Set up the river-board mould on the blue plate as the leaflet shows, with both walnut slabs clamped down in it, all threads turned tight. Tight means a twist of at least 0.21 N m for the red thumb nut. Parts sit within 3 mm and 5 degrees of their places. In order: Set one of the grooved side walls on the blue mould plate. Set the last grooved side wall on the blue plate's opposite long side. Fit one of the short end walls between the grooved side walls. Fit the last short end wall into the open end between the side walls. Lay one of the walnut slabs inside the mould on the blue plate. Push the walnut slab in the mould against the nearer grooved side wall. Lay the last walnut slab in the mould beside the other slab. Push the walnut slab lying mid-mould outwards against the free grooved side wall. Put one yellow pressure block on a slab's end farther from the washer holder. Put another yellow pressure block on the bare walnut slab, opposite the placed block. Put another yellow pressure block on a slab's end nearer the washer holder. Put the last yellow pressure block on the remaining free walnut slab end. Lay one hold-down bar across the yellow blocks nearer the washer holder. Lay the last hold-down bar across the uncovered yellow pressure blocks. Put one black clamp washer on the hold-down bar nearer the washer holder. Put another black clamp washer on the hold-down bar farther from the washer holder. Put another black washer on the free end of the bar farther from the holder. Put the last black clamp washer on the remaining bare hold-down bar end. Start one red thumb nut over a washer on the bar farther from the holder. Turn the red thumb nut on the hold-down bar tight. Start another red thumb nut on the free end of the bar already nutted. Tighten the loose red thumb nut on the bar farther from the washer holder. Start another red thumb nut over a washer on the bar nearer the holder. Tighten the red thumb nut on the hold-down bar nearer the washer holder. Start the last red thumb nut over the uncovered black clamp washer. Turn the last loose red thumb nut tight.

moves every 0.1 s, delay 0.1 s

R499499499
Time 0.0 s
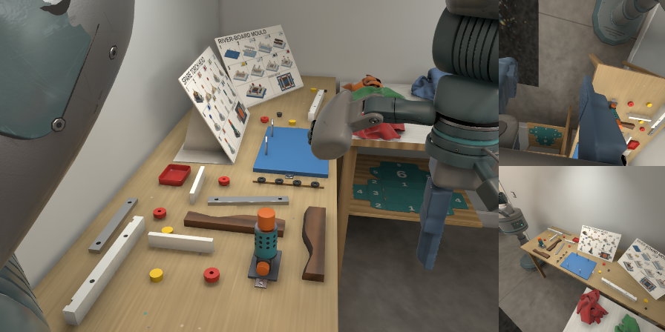C529 R554583346500600500403500525090e506447306

R499499499498500500500
R498498498494500501500
R498499498489500503500
R498499497485500504500
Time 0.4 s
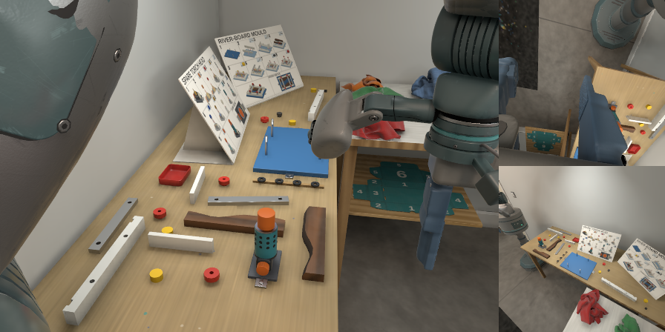C529 R553583345498600494403500525090e507447307

R498499496484500504500
R498498496484500504500
R498497496486500503500
R499498497490500502500
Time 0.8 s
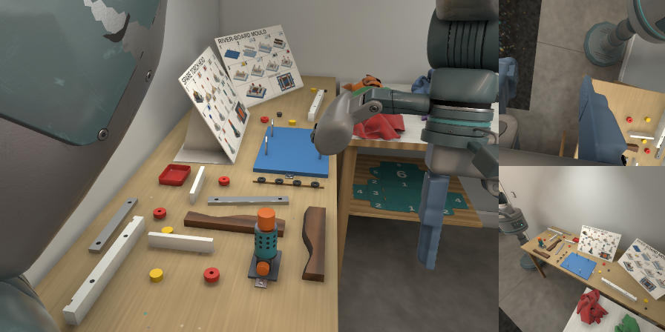C529 R553583344492595471403500525090e510453315

R499498497495500501500
R498498498498500501500
R498499499
hold
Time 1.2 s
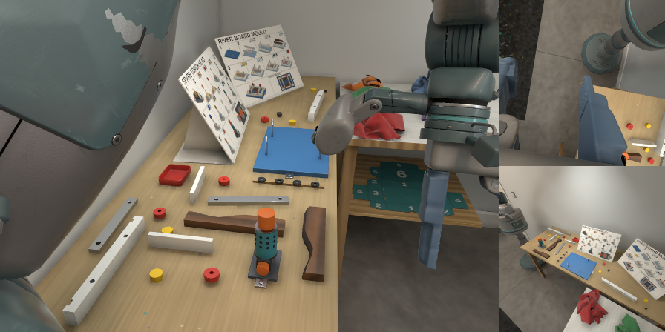C529 R553583344490593464403500526090e512456319

hold
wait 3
R498498499
R497497499
hold
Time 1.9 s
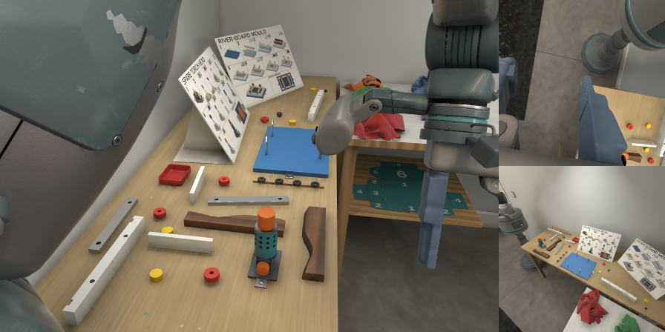C529 R553583344490593464403500525090e512456319

hold
hold
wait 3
B500499502
B501494506
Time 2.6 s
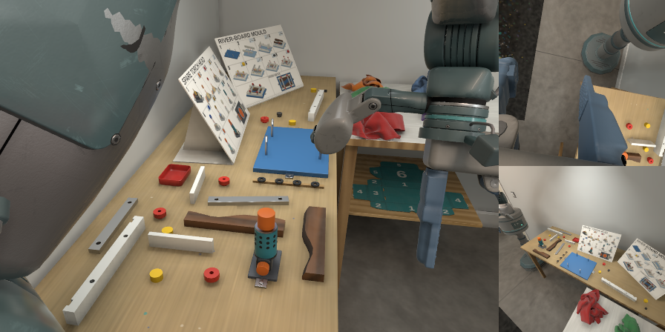C529 R553582344490593464403500525090e512456319

B501488513
B502481520
R500499498 B503475527
B504468534
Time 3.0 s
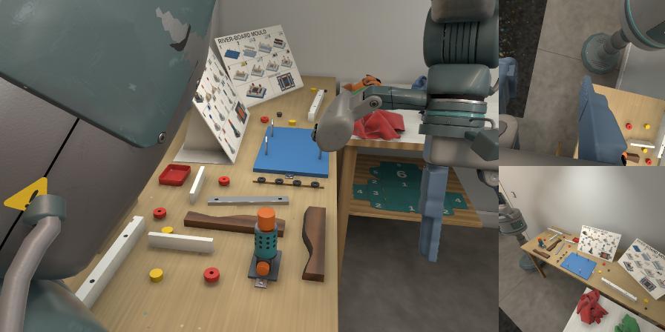C529 R555582347492593464402500521090e515456320

B505463540
B506458545
B508453551
B509447557
